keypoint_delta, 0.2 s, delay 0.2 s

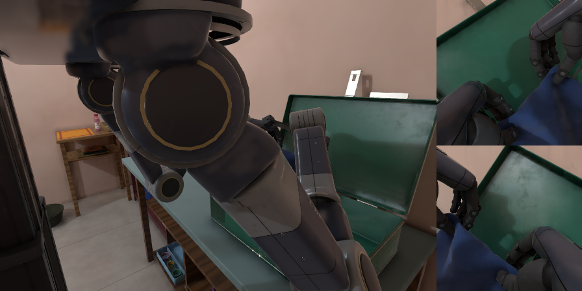R 254 245 670, 7 91 41, 55 -38 74, 2, tips 20 41 123, 19 59 126, 4 57 125, -13 52 122, -28 54 109. L 187 245 763, 38 92 -4, -92 37 -12, 3, tips 15 -41 122, 21 -60 126, 5 -59 125, -12 -54 122, -27 -55 109. Base. Camera 450, -1 28 96, 100 3 0

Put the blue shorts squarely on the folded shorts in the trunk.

R490528495497499501492503495t499524488i500482493m500493497r500500500l500500500 L490528494500499499492503498t503477489i499517493m500509496r500501500l500500500 B500500500
